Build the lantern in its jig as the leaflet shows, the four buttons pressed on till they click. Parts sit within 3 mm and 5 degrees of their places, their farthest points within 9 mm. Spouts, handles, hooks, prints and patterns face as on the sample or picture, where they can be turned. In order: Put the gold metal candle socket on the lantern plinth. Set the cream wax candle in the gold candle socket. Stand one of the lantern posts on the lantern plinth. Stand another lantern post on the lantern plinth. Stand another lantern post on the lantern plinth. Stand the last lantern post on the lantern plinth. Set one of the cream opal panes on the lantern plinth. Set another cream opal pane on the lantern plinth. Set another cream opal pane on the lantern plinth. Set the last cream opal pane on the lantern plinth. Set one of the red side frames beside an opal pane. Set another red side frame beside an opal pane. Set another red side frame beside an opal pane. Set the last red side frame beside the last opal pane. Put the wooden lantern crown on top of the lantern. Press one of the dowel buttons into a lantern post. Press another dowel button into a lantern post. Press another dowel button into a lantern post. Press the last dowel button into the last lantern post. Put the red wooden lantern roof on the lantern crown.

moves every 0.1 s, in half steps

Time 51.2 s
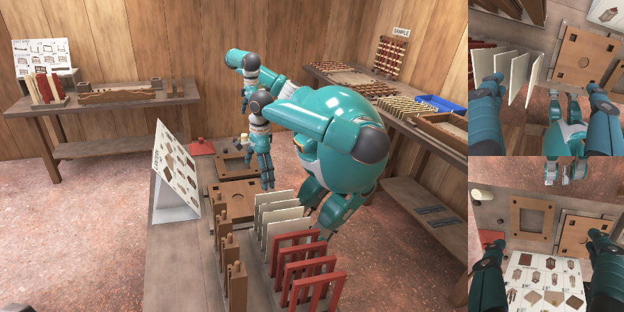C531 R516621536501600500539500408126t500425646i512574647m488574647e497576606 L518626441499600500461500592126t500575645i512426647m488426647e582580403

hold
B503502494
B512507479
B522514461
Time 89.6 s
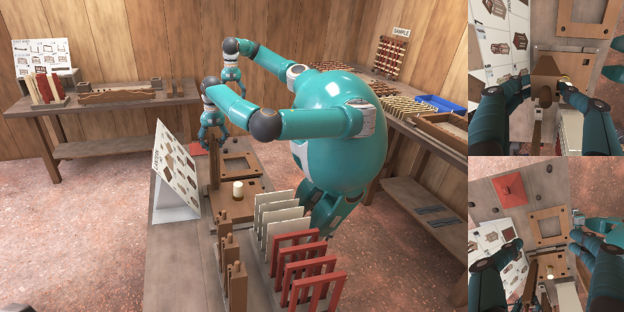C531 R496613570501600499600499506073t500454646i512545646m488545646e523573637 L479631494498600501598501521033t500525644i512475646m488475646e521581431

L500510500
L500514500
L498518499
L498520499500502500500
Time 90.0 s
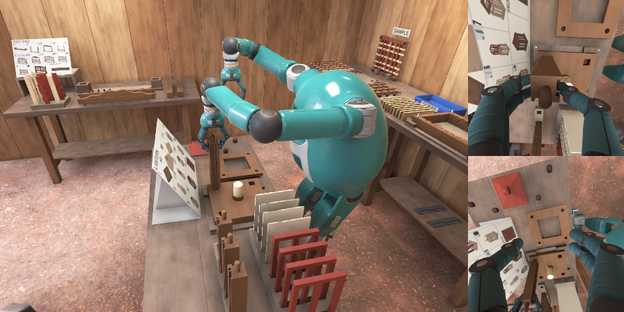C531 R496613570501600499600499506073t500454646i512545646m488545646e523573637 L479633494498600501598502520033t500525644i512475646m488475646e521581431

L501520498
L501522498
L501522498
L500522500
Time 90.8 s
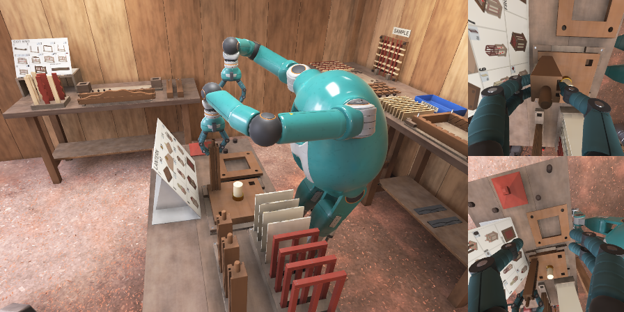C531 R496613570501600499600500506073t500454646i512545646m488545646e523573637 L479636494498600501598502519032t500525644i512475646m488475646e521584431

L498500499500500500500
Lt500469486i500525492
hold
L500500500500500500500
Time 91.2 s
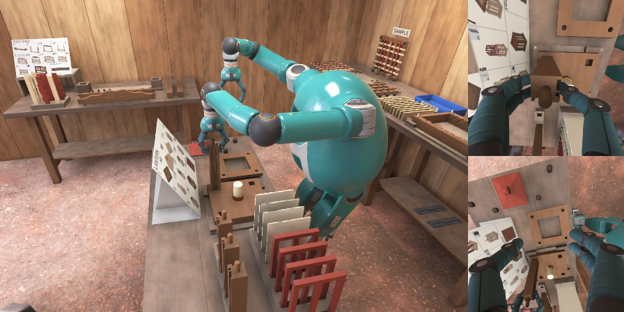C531 R496613570501600499600499506073t500454646i512545646m488545646e523573637 L478636493498600501598502519033t500525644i512475646m488475646e521584431

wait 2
Lt500471487i500524491m500524492
Lt500485495i500512497m500512497
L500498500t500501500i500500501m500500501
L500484500t500502500i500498500m500499500
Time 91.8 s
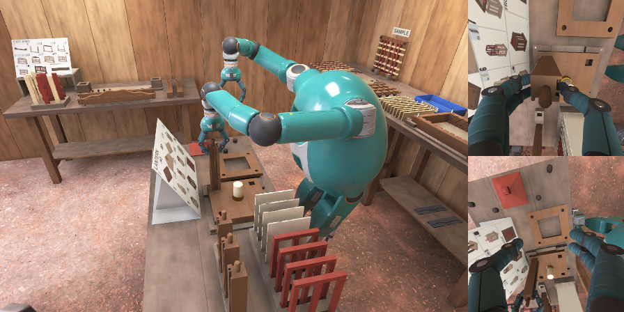C531 R496613570501600499600500506073t500454646i512545646m488545646e523573637 L478636493498600501598502519036t500526645i512473647m488474647e521584431

L500468500t500503500i500497500m500497500
L500448500t500503499i500497499m500497499
L500438500501498498500t500508500i500492500m500491500
L500432496501490498500t500512501i500489500m500488500
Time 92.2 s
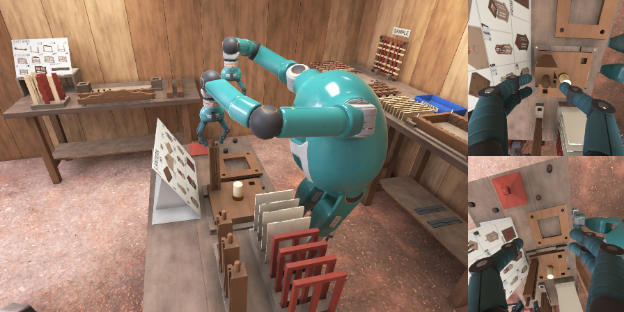C531 R496613570500600499600500506073t500454646i512545646m488545646e523573637 L479624493499600502598501521047t500532645i512468647m488468646e521578432

L501434487500480500500
L504438467498470499500
L505444445498464499500t500503500i500497500
L507454426500464500500e531464450
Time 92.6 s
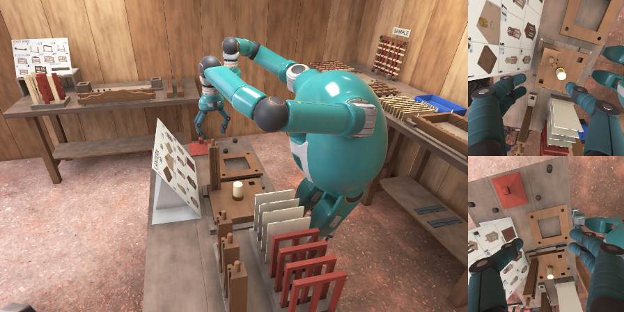C531 R496613570501600499600499506073t500454646i512545646m488545646e523573637 L479611485498600501591501542063t500540645i512461647m488460646e524571428

L508462414500464500500e540460441
L509468407501464498500e542470440
L509474407501464498500
L509478407498464499500
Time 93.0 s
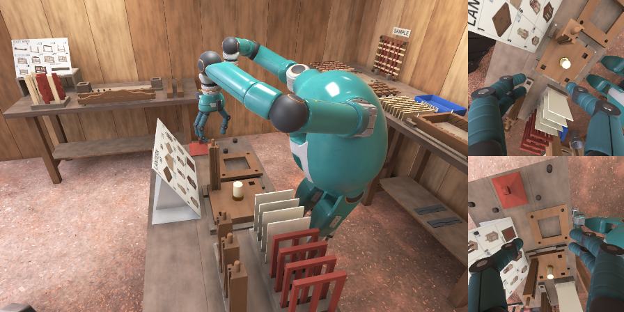C531 R496613570500600499600500506073t500454646i512545646m488545646e523573637 L481605465499600501576501565063t500541645i512460647m488460646e533565415

L509486407498462499500
L512492406500462500500
L512496405500464500500
L511502404499464497500
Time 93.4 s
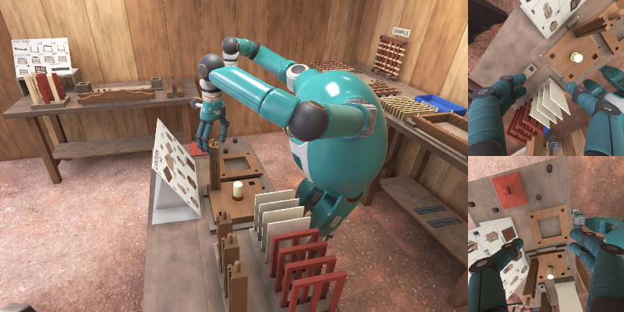C531 R496613570501600499600499506073t500454646i512545646m488545646e523573637 L484603445499600500555500583063t500541645i512460647m488460646e543565404

L510508406499464497500
L511514408500464500500
L513516409500464500500e547502464
L513522407498464499500
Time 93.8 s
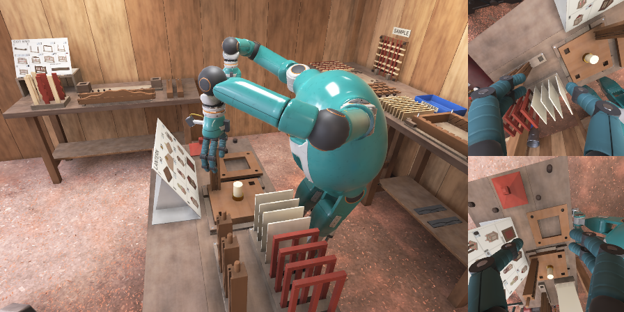C531 R496612570500600499600500506073t500454646i512545646m488545646e523573637 L487606424499600501530500595063t500541645i512460647m488460646e552566396

L513526407498464499500
L513538409500462500500
L512540415500462500500
L511548428500464500500
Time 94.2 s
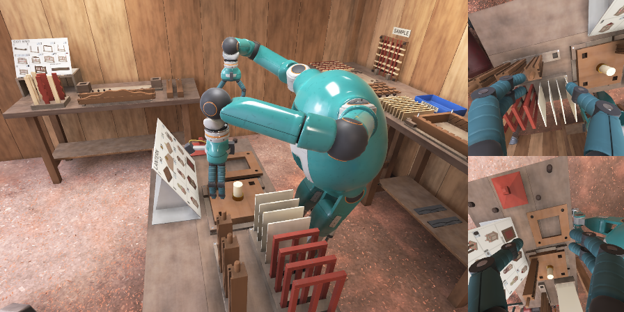C531 R496613570501600499600499506073t500454646i512545646m488545646e523573637 L489614406500600500503500600063t500541645i512460647m488460646e560569390

L508558444500464500500
L505564465500466500500
L502564481498472499500
L501552492498484499500
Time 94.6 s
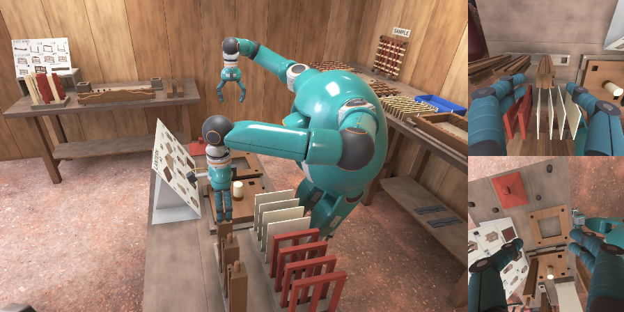C531 R496613570501600499600499506073t500454646i512545646m488545646e523573637 L490627399500600500480500598063t500541645i512460647m488460646e564574387

L501538498500494500500
L500520500
hold
hold
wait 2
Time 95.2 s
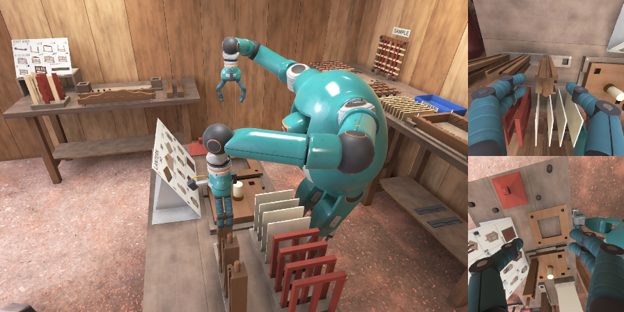C531 R496613570501600499600500506073t500454646i512545646m488545646e523573637 L490631398500600501479499598063t500541645i512460647m488460646e564575387

L501512503500498500500t500492500i500508500m500508500
L501524503500496500500t500488500i500512500m500512500
L502534501t500488500i500512500m500512500
L501534498t500488500i500512500m500512500
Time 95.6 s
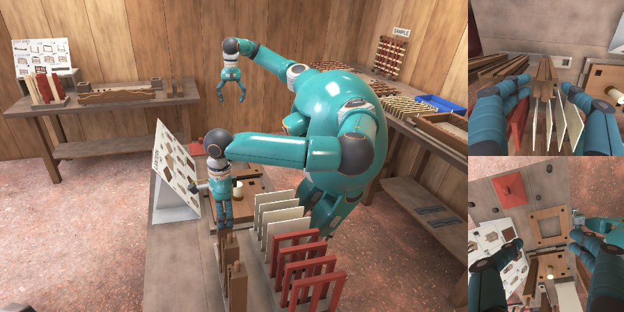C531 R496613570501600499600499506073t500454646i512545646m488545646e523573637 L491635399500600501477499597045t500531646i512470647m488469647e564577386

L500530500t500497500i500503500m500502500e503500499
L500522500t500487496i500510497m500510497
L500512500t500476490i500518494m500518494
Lt500468485i500525491m500525491
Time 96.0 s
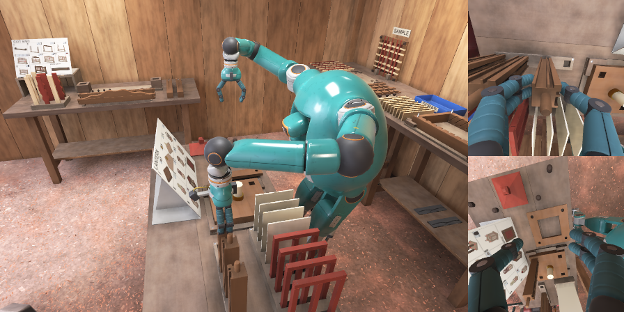C531 R496613570501600499600499506073t500454646i512545646m488545646e523573637 L490640399500600501477499597035t500526645i512475646m488474646e564577386

hold
Li500525491m500525491
Lt500470487
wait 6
L500486500
L500468500
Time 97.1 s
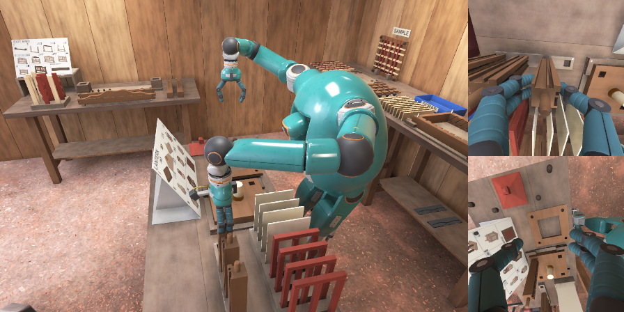C531 R496613570501600499600499506073t500454646i512545646m488545646e523573637 L491638399500600500477500597033t500524644i512475646m488474646e564577386

L501446503499494502500
L502432510500486500500
L507426529500476500500
L512426551500468500500
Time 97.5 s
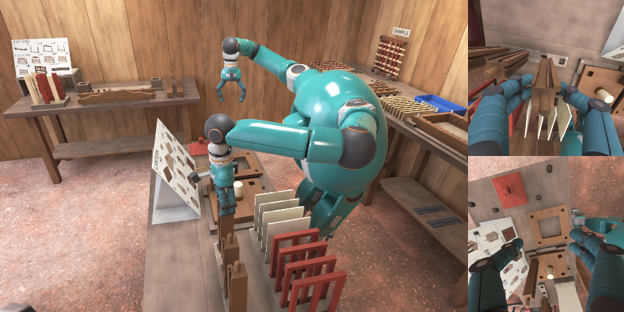C531 R496613570501600499600500506073t500454646i512545646m488545646e523573637 L492624403500600500465500594033t500524644i512475646m488474646e565573387

L517434574500464500500
L520442586501462498500
L522448591501462498500
L523452594501462498500
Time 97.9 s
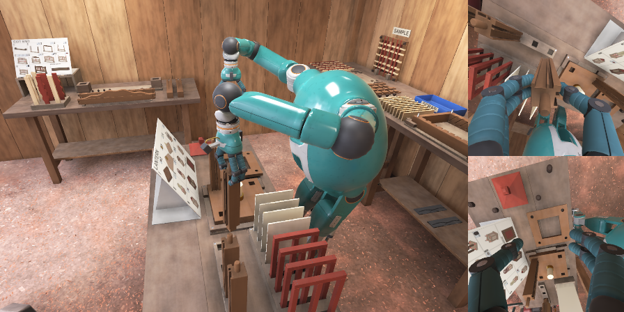C531 R496613570501600499600499506073t500454646i512545646m488545646e523573637 L496612421500600500440500580033t500524644i512475646m488474646e563567389

L526460597500462500500
L529466596500462500500e480474520
L531472597501462498500e476472524
L530480599501462498500e469472530
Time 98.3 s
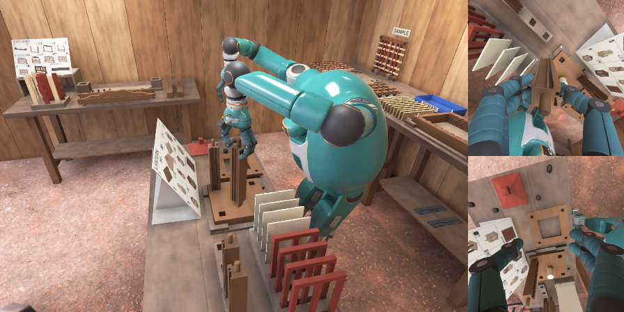C531 R496612570500600499600500506073t500454646i512545646m488545646e523573637 L503605442500600500420500561033t500524644i512475646m488474646e558562393

L532486600501462498500
L533494601501462498500
L531494602502462501500
L529506601501462498500
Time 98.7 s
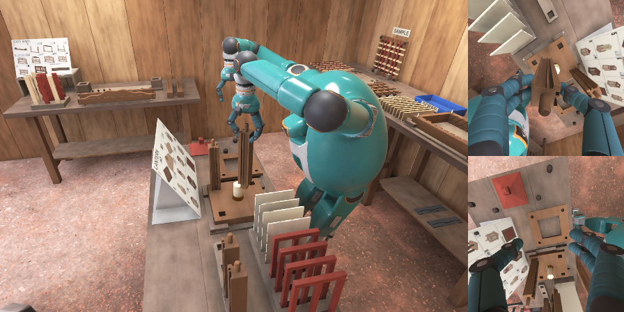C531 R496613570500600499600500506073t500454646i512545646m488545646e523573637 L508604462500600500408500539033t500524644i512475646m488474646e551557401

L527512600501462498500
L526518602500462500500
L525524601502462501500e456480563
L523530600503462499500e456484568
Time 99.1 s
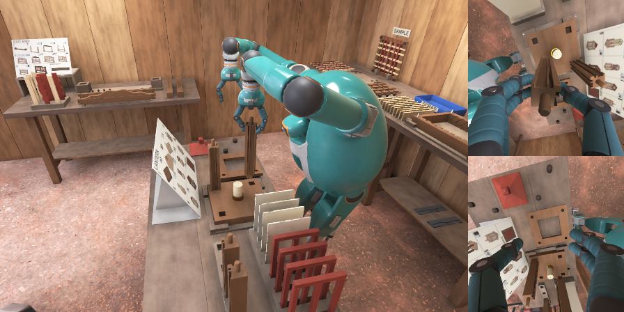C531 R496613570501600499600499506073t500454646i512545646m488545646e523573637 L515609486500600501400500509033t500524644i512475646m488474646e540553413

L520536592503462499500e459490567
L517546580500464500500e461496566
L511558553500466500500
L507564529502472501500
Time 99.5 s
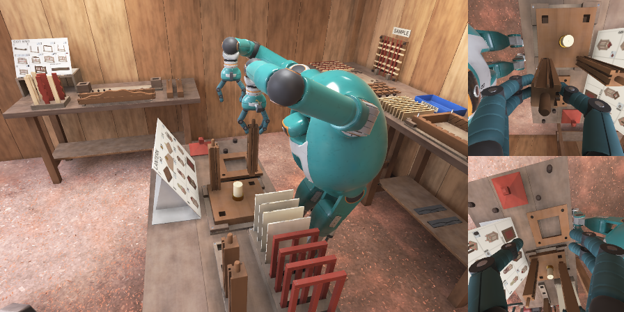C531 R496613570501600499600499506073t500454646i512545646m488545646e523573637 L518620501501600501401501483033t500524644i512475646m488474646e532552427

L502554510503484499500
L501536503
L500518500
L500506500
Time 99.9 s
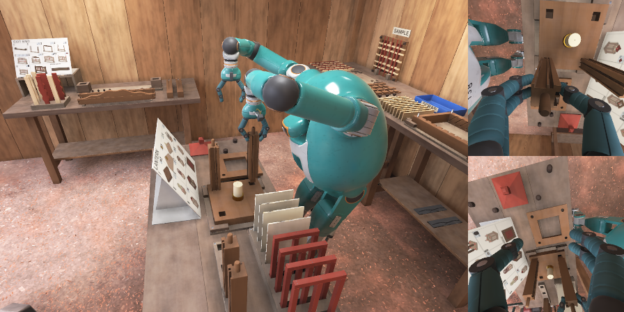C531 R496613570501600499600499506073t500454646i512545646m488545646e523573637 L518627502501600502402501479033t500524644i512475646m488474646e529556428

hold
hold
hold
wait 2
L500500500499498502500
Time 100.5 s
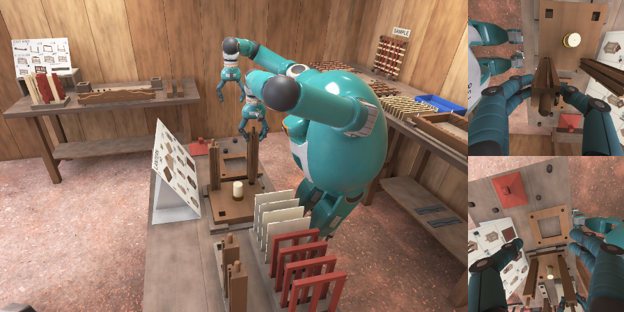C531 R496613570501600499600499506073t500454646i512545646m488545646e523573637 L518627502501600502402501479033t500524644i512475646m488474646e529556428

L501502498499496502500
L503502499
L502502501502498501500
hold
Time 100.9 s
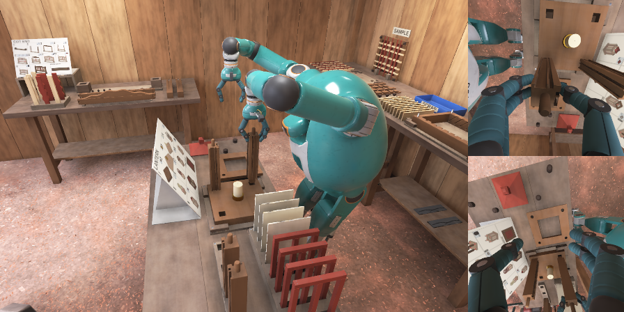C531 R496613570501600499600499506073t500454646i512545646m488545646e523573637 L518628502500600502403500477033t500524644i512475646m488474646e529556428

L500500500500498500500
hold
Lt500471488m500526491
hold
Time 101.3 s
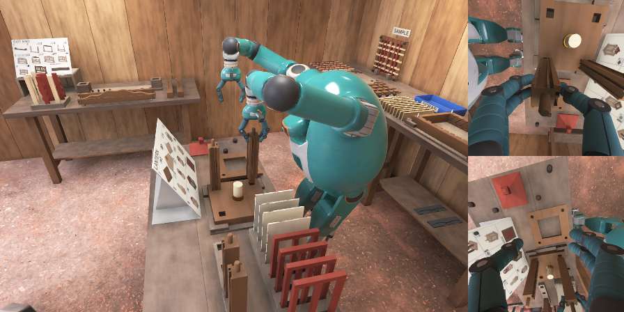C531 R496613570501600499600499506073t500454646i512545646m488545646e523573637 L518628502500600502403500476033t500524644i512475646m488474646e529556428

hold
hold
L500502500
L500506500
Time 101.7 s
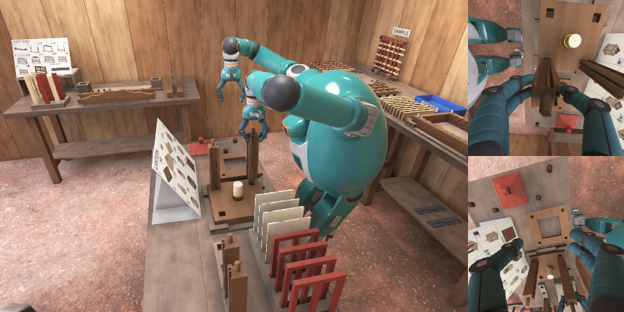C531 R496613570501600499600499506073t500454646i512545646m488545646e523573637 L518628502500600502403500476033t500525644i512475646m488475646e529556428

L500510500
L500510500
L500510500
L500510500
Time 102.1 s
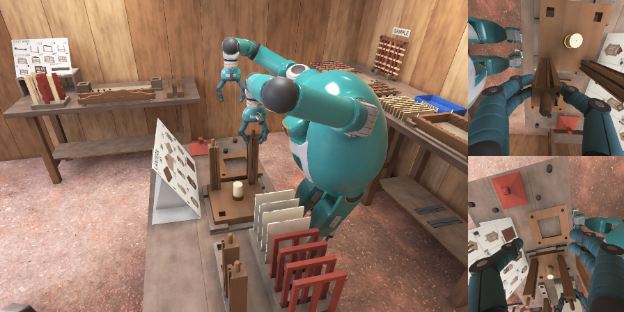C531 R496613570501600499600499506073t500454646i512545646m488545646e523573637 L518630502500600502403500476033t500525644i512475646m488475646e529558428

L500512500
L501514498
L501514498
L501516498
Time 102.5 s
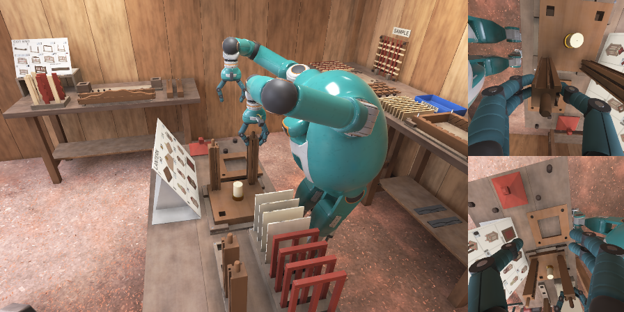C531 R496613570501600499600499506073t500454646i512545646m488545646e523573637 L518632502500600502403500476033t500525644i512475646m488475646e528559428

L503518499
L500520500
L500520500
L501520498
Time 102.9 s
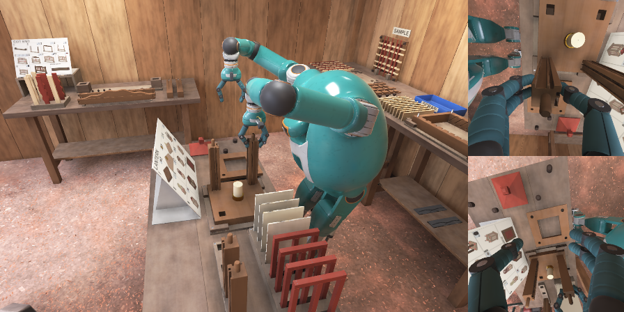C531 R496613570501600499600499506073t500454646i512545646m488545646e523573637 L518635502500600502403500476033t500525644i512475646m488475646e528560428

L503520499
L501520498
L501520498
L501520498
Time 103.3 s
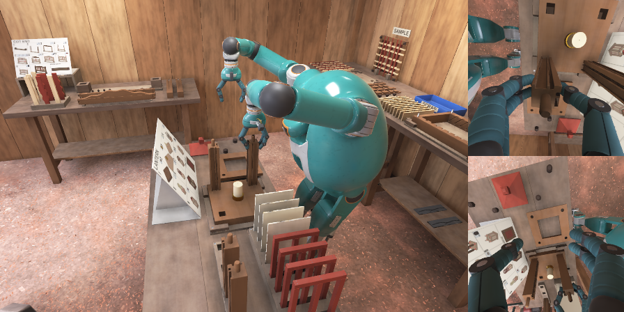C531 R496613570500600499600500506073t500454646i512545646m488545646e523573637 L518636502499600502403500476032t500525644i512476646m488475645e527561428

L500500500500500500500
Lt500470486i500524492m500524492
hold
L500500500
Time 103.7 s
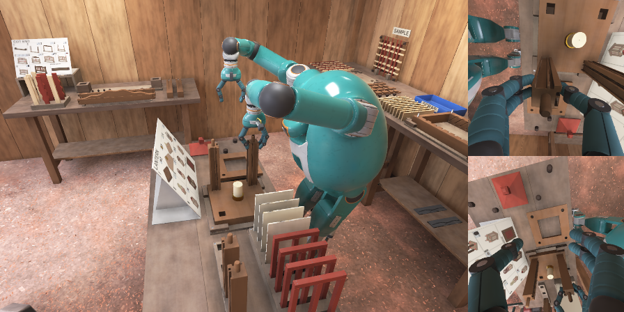C531 R496613570501600499600499506073t500454646i512545646m488545646e523573637 L518636502500600502403500476033t500525644i512476646m488475646e527561428

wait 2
Lt500474489i500521493m500521493
L501498498t500489497i500509498m500509498
L501484498t500501500i500499500m500499500
L500468500t500502500i500498500m500498500
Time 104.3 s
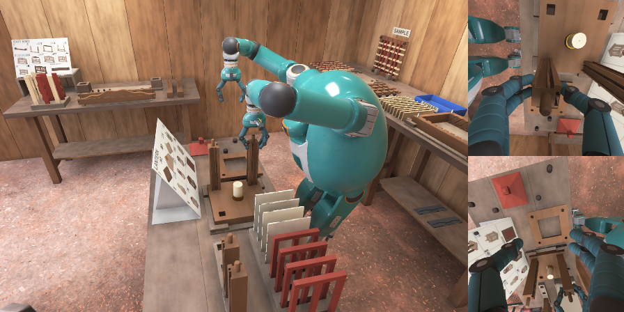C531 R496613570501600499600499506073t500454646i512545646m488545646e523573637 L518636502500600502403500476034t500526645i512475646m488474646e528560428

L499448502t500502500i500497500m500497500
L499440497t500503500i500497500m500497500
L495450478t500510500i500490500m500490500
L491464452t500512500i500488500m500489500
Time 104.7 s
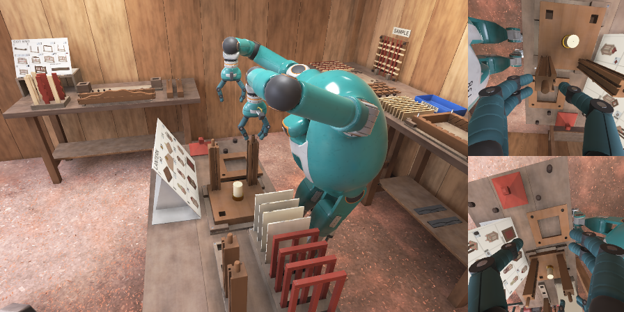C531 R496613570500600499600500506073t500454646i512545646m488545646e523573637 L518624500499600502403500476043t500531645i512470646m488470646e531555426

L485474425
L482482409498500499500
L481488401t500503500
L480488399e558506430
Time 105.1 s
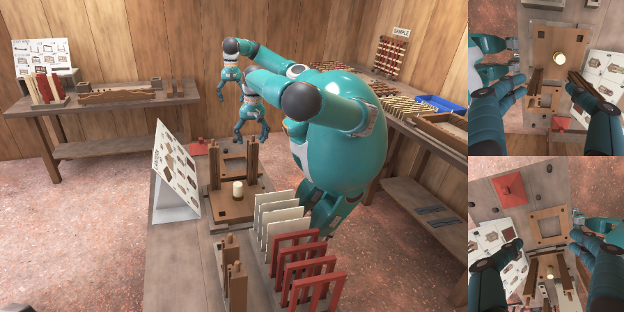C531 R496613570501600499600499506073t500454646i512545646m488545646e523573637 L514620482499600502403500476062t500540645i512461646m488461646e541556411

L480486399t500501501m500499501e560502439
L480486399
L480488399498502499500
L480490399
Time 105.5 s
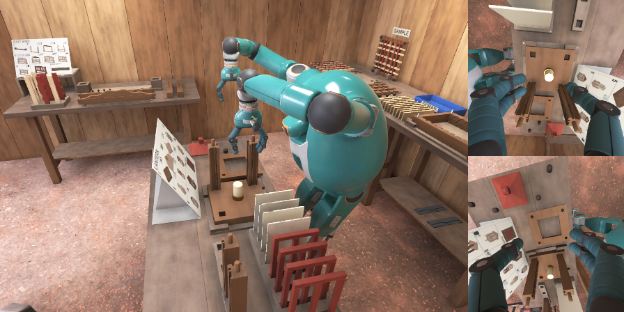C531 R496613570501600499600499506073t500454646i512545646m488545646e523573637 L510617460500600502403500477064t500541646i512461646m488460647e554558398

L479490401
L479492401
L480498399
L480504399
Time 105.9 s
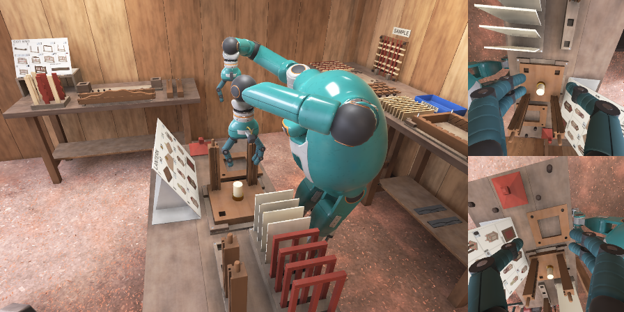C531 R496613570501600499600499506073t500454646i512545646m488545646e523573637 L506615438500600501403500477063t500541646i512461646m488460647e564561391

L479512401
L482518400e529508485
L484522400497502501500
L484522400
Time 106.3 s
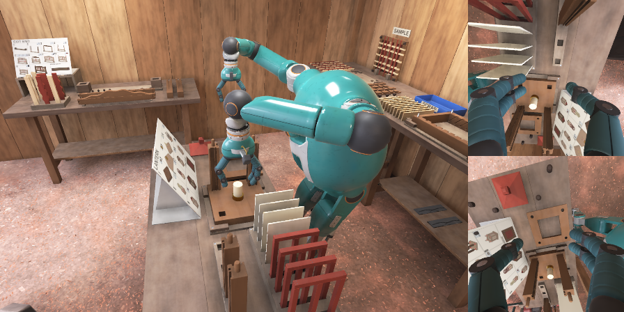C531 R496613570501600499600499506073t500454646i512545646m488545646e523573637 L502618419500600501403500477063t500541646i512461646m488460647e571564387

L484522400
L484522400
L484522400
L485522403
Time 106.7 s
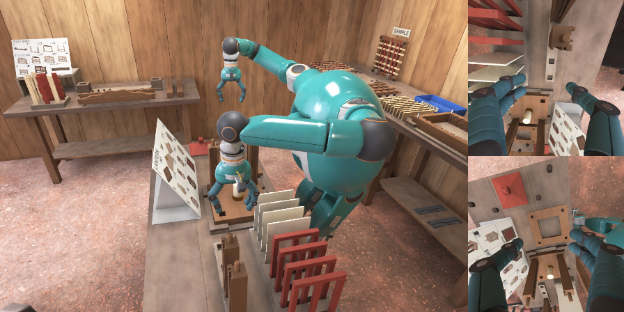C531 R496613570501600499600499506073t500454646i512545646m488545646e523573637 L498623394500600501402500478063t500541646i512461646m488460647e573567385

L487524413
L488524429498502499500
L492526459
L497528488497500501500
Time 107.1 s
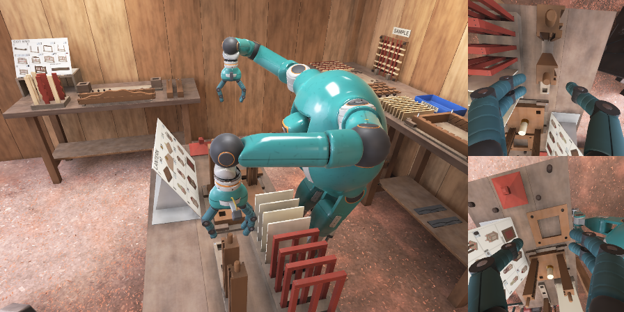C531 R496613570501600499600499506073t500454646i512545646m488545646e523573637 L496629379500600500402500479063t500541646i512461646m488460647e570571385

L500518500
hold
hold
hold
hold
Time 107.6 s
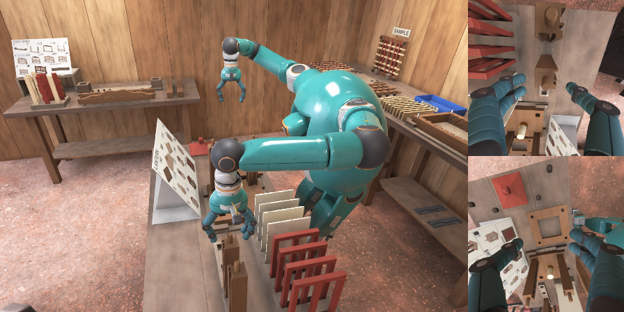C531 R496613570501600499600499506073t500454646i512545646m488545646e523573637 L496631379500600499402499478063t500541646i512461646m488460647e571571385

L497512501t500492500i500508501m500508500
L497526501t500488500i500512501m500512500
L500534500t500488499i500512500m500512499e496502500
L500536500t500487500i500513500m500513500
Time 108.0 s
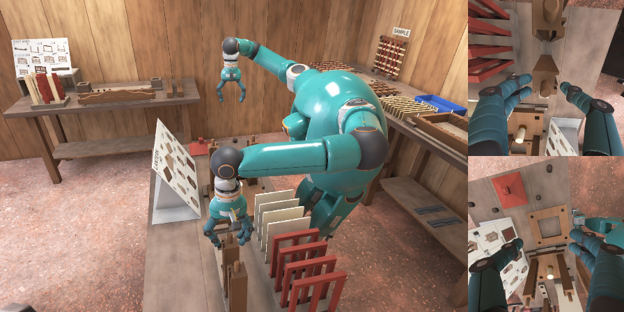C531 R496613570501600499600499506073t500454646i512545646m488545646e523573637 L496636379500600499402500478042t500530646i512471647m488471647e570572385

L500530500t500496499i500503499m500503499
L500524500t500486496i500511497m500510497
Lt500475490i500519494m500518494
L500506500t500468486i500525491m500524492
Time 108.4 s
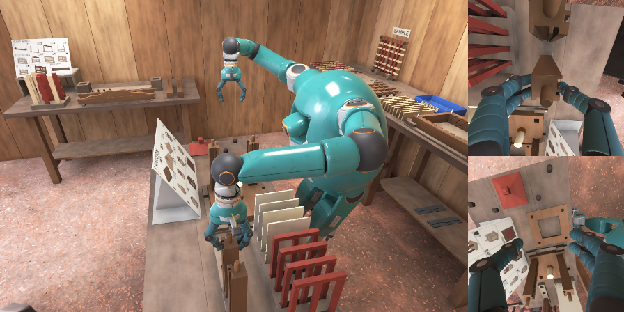C531 R496613570501600499600500506073t500454646i512545646m488545646e523573637 L496640380499600499402499478033t500525645i512474646m488474646e570573385

Lt500470486
Lt500470486i500526491m500525492
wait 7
L500488500
L500470500
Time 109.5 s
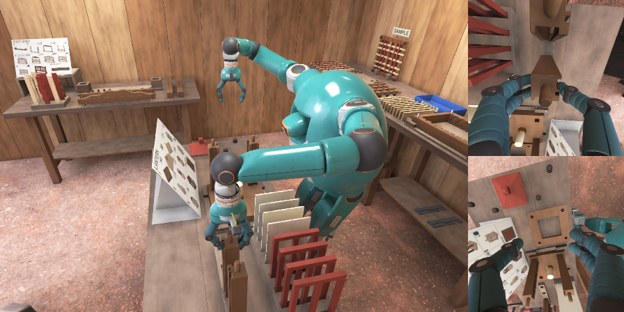C531 R496613570501600499600499506073t500454646i512545646m488545646e523573637 L496640380500600499402500478033t500524644i512474646m488475646e570573385

L499450502500506500500
L499438506500514500500
L498434519500524500500
L496434533500532500500
